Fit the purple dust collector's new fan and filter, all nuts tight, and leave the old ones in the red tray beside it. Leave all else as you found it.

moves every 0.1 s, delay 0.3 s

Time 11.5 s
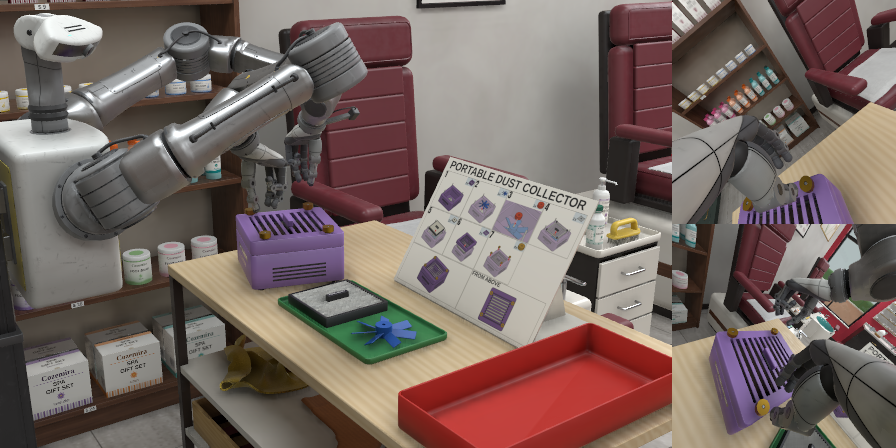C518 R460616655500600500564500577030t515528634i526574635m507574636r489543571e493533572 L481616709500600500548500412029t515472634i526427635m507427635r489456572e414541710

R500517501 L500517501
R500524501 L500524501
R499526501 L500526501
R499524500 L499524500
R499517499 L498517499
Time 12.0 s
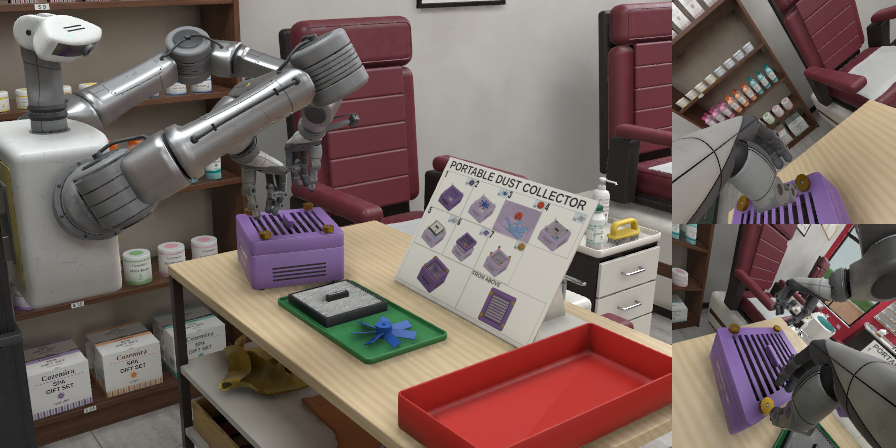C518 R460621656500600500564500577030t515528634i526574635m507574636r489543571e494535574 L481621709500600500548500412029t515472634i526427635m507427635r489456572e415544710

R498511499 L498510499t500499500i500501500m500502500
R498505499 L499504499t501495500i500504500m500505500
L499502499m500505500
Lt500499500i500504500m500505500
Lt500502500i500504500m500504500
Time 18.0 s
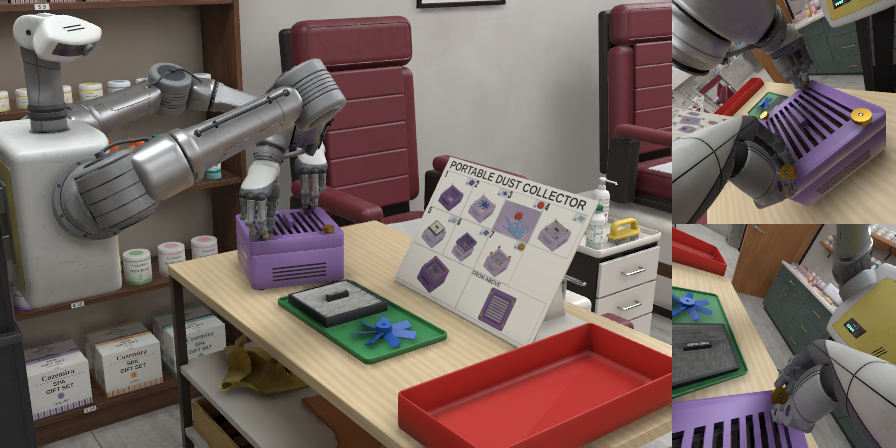C518 R460631656501600500459500409020t516532634i526568635m507569636r489544571e486551606 L482631710499600501477499597018t516466634i526433635m506432635r489454561e397566732

R499498499500445500500t501512497r500500497e482484513 L499499498501556500500t500501500
R499499498500443500500t501511497i499493498m500491497r500500497 L500498498501557500500t499503500i500498500m500498500
R499499498500443499500t500511497r500500497 L499498498501557501500m500497499
R499499499500443499500t500512496r500500497 L499498497502557501500
R499499499500443499500t500512496r500501497e497478489 L500498497502557501500t500502500i500498500m500499500r500500503
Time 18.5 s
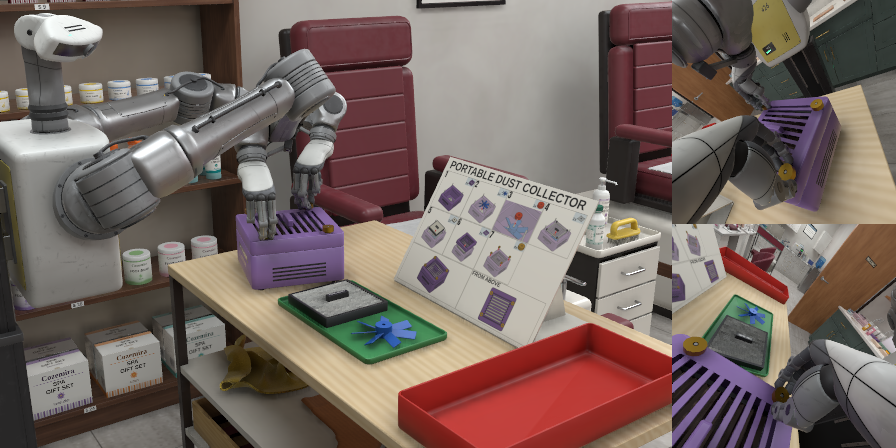C518 R460631657499600500530501404018t516534634i526568635m507569636r489544568e481547611 L482631710501600499547500588022t516468634i526431635m506429635r489455561e411570723

R499499499500444499500t500512496r500501497 L500498498502557501500r500501506
R500498500500444499500t500512496r500501497 L499499498502557501500i500498500r500501506e508473482
R500499500500444500500t500512496m499493497r500501497 L499499499502557500500t500499500i500502500r500501508
R500499499501444500500t501513497i499496499 L499499499501557500500t501497500i500505500m500504500
R499499499501445500500t501514497r500501498 L499499500501556500500
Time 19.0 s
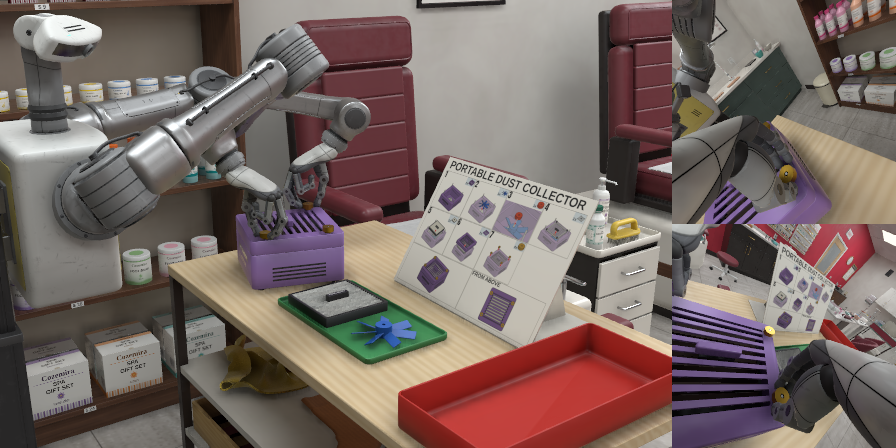C518 R460631656500600499598500479018t516534634i526567635m507568635r489545563e478536607 L482631710501600499600499504028t515471634i526428635m506427635r489456565e425566707

R499499499501452500500t501514496m500494498r500501499e522499457 L499499499501550500500t500497500i500505500m500504500
R500499500500462500500t500514496 L499499499501540500500t500502500i500504500m500504500
R500499500500478500500t500513496 L498499500501523500500m500504500
R500499500501492501500t500513496 L499499500500508500500t500497500i499501500m501500500
Rt500513496 Lt501491499i499503499m500501499r500500498
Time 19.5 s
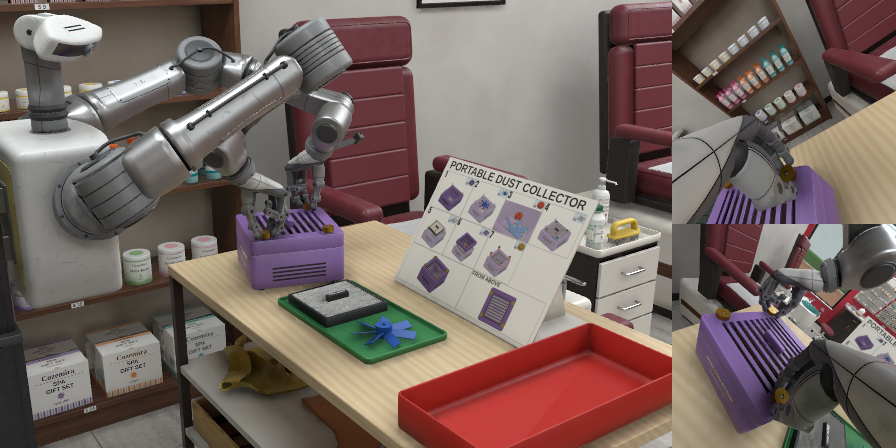C518 R460631656501600500573500568018t516533634i525566635m506567635r489546560e487532587 L482631709500600500559500419022t515470634i526433635m506431635r489457571e421549707

Rt500512497m500494498 Lt501489498i499504499m500502499r500500497
Rt500514496 Lt501491498i499505498r500500497
Rt500514496 Lt501490498i499507498m500504499r500500497
R500499500500505500500t500507498i500498499m500497499 L499499500500496499500t500489498i499508498r500500497
R500498500500513500500t500501500i500501500m500500499 L499499500500489499500t500489497r500500497
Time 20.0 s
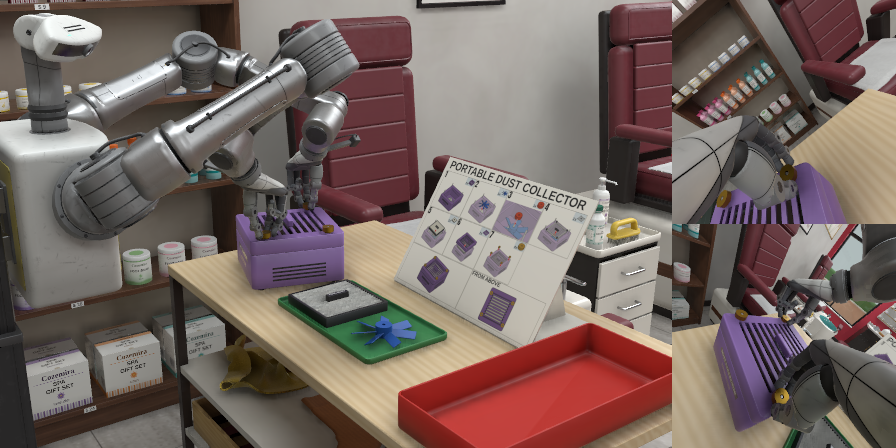C518 R460631656500600500563500578018t516533634i525566635m506567635r489546560e490532581 L482631709500600500548500412019t515469634i526434636m507434635r489457569e418546708

R500498501500526500500t500499500m500501500 L499499500500475500500t500489497r500500497
R500498500499541500500e482500537 L499499500500459500500t501487496m500504498r500499497
R500498500499552500500t500500499i500501500m500501500 L499500500500448500500t501486496i498508497m500505498r500499497
R499499500499556499500t500500499i500502500m500502500 L499499501500445500500t501486496r500499497
R498499500499556499500t500497500i500504500m500504500e480511539 L499499500500444500500t500486496r500499498
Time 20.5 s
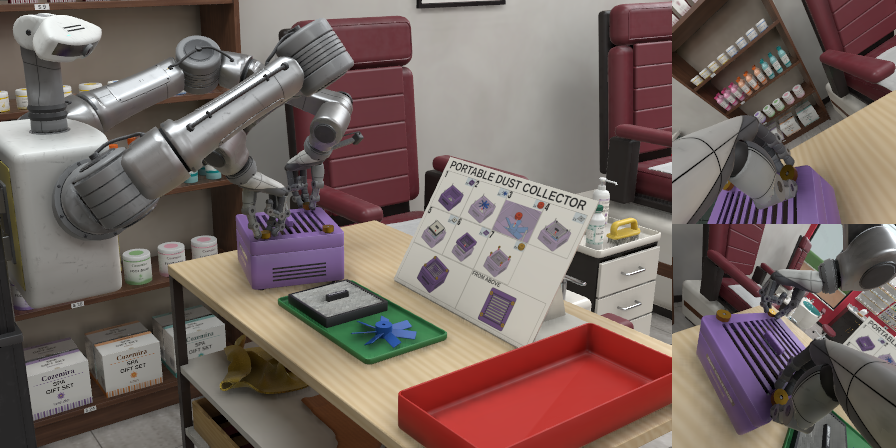C518 R460631656499600500582500558021t515531634i525567635m506568635r489546560e488532586 L482631709500600500569500428018t515469634i526434636m507434635r489457565e420549707

R498500500499556499500 L499500500500444500500t500486496
R499500499499556499500t500498500i500503500m500503500r500499502 L499499501500445500500t500487496i499509497r500498499
R499500499499556500500i500502500m500502500r500499506 L499499501500445499500t500487496
R499501499500556500500i500502500r500499506 L499500501500444499500t500487496e480515525
R499501499500556500500r500499506 L498500501499443499500t500488497
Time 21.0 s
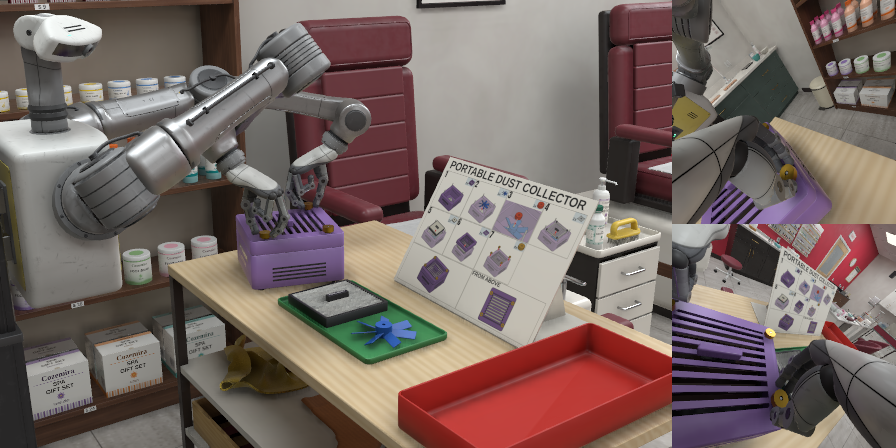C518 R460630657500600500592500461028t515528634i525571635m506572635r489546560e478536606 L482631709500600500598500520017t516468634i526434636m507434635r489455561e426565706

R499501499499555501500t500503501i500497501m500496500r500498506e509521502 L498499501499444499500t500488497i498510497
R500501499499556501500t501506501i500496500m500495500 L498499501499444500500t500488497
R500501499500552500500i500495500m500495500r500499503 L498499501499448499500t500488497e456493533
R500501498500545500500t501505500i500494500m500495500 L498499500499455499500t500488497
R500500498500527501500t500502499i500499499m500499499 L498499500499472499500t500494499i499505499m500503499
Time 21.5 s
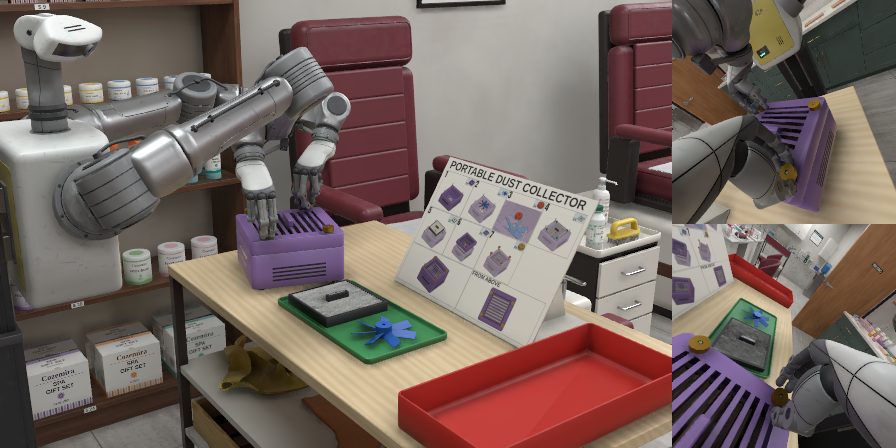C518 R460631657500600500515500401027t515529634i525572636m506572635r489544569e480546611 L482631709500600501535499594017t516467634i527434636m507434635r489453560e414570721

R500500499500503501500t500507498i499497499m500497499r500500499 L498498500499496499500t500500499i500499500m500501500
R499500499500479501500t501512496i499495498m500496498r500500497 L498498500499521499500t500500499m500499500
R499499499501459500500t501509497i499496499m500496498 L499499500500541500500t500501500
R499499499501448500500t501509497i499494498m500496498r500500497 L499499499500551500500i500500499m500500499
R499499498500445500500t500510497i499493498m500495498r500500497e484482509 L499498498501555500500t500502500m500500499
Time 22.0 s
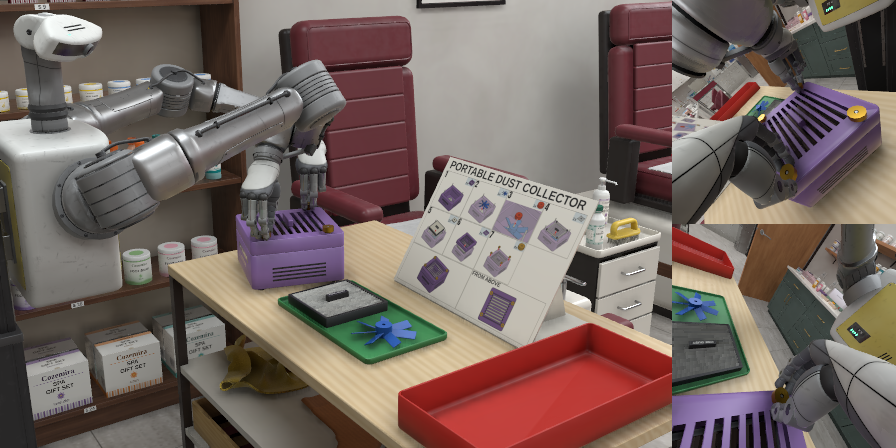C518 R460631656500600500471500404019t516534634i525569635m506568635r489543571e485551607 L482631710500600500490500600019t516468634i527432636m507433635r489453560e398567732

R500498499500445499500t501512497i499492498m500494498r500500497 L499498499502556501500t499504500i500496499m500496499
R500498499500444499500t501513497r500500497 L499498498502555501500i499494500m500495500r500502505
R500499499500444499500t501513496r500501497 L499498498502555501500i499495500m500495500r500503507
R500499499500445499500t501513496r500501497 L499499498502555501500i499498500m500498500r500503507
R500499499500446500500t501513496r500501497e507483479 L499499498502556501500r500501506
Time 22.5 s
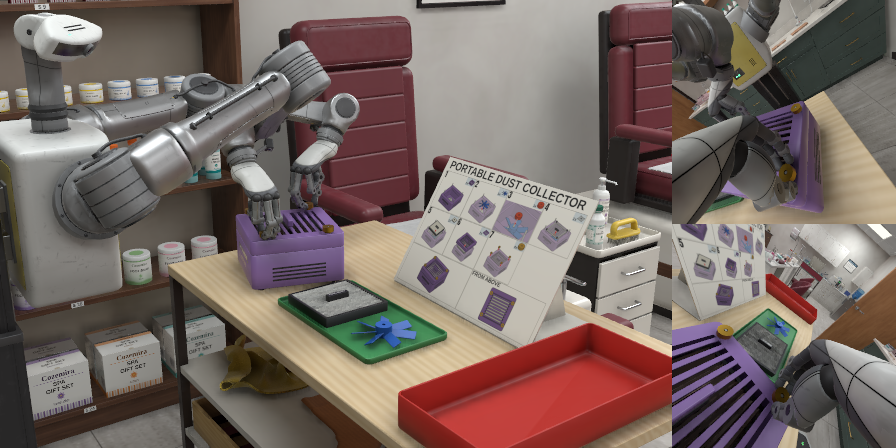C518 R460631657499600500561501421018t516535634i525568635m506568635r489543566e479544611 L482631710501600499575499566026t515471634i527429635m507428635r489453561e419571716

R500499499500445500500t501514496i499494498r500501498 L500500498502556501500i500501500m500501500e503471486
R500498499501445500500t501514496 L499499499502555500500t501496500i500503500m500502500r500500503
R500498500501446500500t501514496r500502499 L499499500501555500500i500506500m500506500
R500499500501450500500t501514496 L500499500501552500500t501496500i500504500m500509500
R500499500501456500500t500514496m500496499e520501459 L499499499501545500500t500501500i500505500m500504500
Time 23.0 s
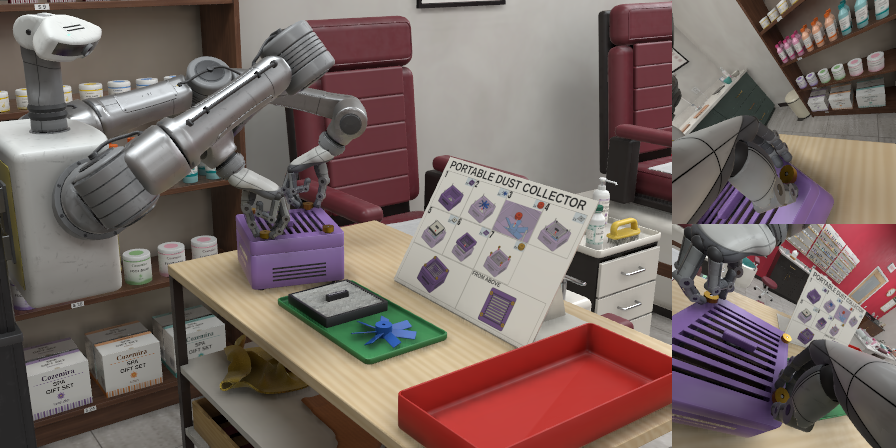C518 R460631656500600499599500512017t516534634i525567635m506567635r489545561e480534602 L482631710500600499595499470031t515473634i526426635m507426635r489457570e425560706

R501498500501474500500t500507498i500497499m500498499 L499499499501526500500i500505500m500504500
R500498500500498500500t500501500i500500501m500501500r500499500 L499499500500502500500t500498500i500501500m500501500
R500498501500522501500t500499500i500501500 L499500501500478500500t501492498i499501499m500503499r500500498
R500498501500542501500m500501500 L499500500500459499500t501486497i499503498m500505498r500500497
R500498500500553500500t500500499i500501500m500501500e479503544 L499500500500449499500t501486496i499504498m500506497r500500497
